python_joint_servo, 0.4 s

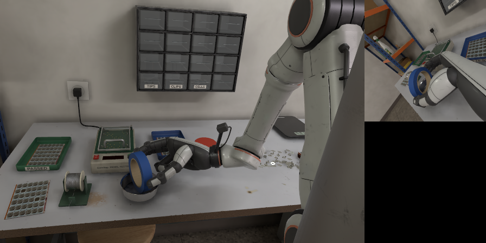R joints 3 21 137 -58 -83 126, 453 262 79, -33 89 -32, 94 34 -1, 103, tips 22 4 177, 34 127 178, 9 128 178, -14 61 79, -31 59 72. Torso joints 355. Camera -172 303 515, 89 -20 -41, -19 -98 7
arm.servo_j([0.052, 0.362, 2.390, -1.005, -1.453, 2.194])
arm.gripper.move(0.103)
arm.move_thumb(0.022, 0.004, 0.177)
arm.move_index(0.034, 0.127, 0.178)
arm.move_middle(0.009, 0.128, 0.178)
arm.move_ring(-0.014, 0.061, 0.079)
arm.move_little(-0.031, 0.059, 0.072)
torso.move(0.355)

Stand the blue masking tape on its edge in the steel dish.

arm.servo_j([0.051, 0.392, 2.388, -0.992, -1.457, 2.166])
arm.gripper.move(0.088)
arm.move_thumb(0.023, 0.025, 0.177)
arm.move_index(0.033, 0.118, 0.178)
arm.move_middle(0.009, 0.117, 0.177)
arm.move_ring(-0.015, 0.061, 0.079)
arm.move_little(-0.030, 0.059, 0.072)
